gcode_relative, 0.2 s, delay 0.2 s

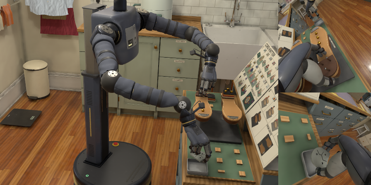R 661 -475 84, 0 0 -100, 89 -46 0, 54, tips 15 11 124, 24 81 126, 7 80 125, -10 43 56, -22 42 51. L 547 -23 159, -12 -4 -99, -29 96 0, 73, tips 15 -3 124, 24 -91 126, 7 -91 125, -10 -40 63, -21 -39 59. Base. Camera 877 -1618 923, -36 82 -44, 91 41 3

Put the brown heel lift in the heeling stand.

T1 G91 G1 X0.0 Y0.0 Z0.0 A0.0 B0.0 C0.0 S39.9
T2 G91 G1 X0.8 Y7.3 Z14.2 A0.4 B0.0 C7.3 S73.2
T2 M100 (ring) 0.0 0.0 1.2
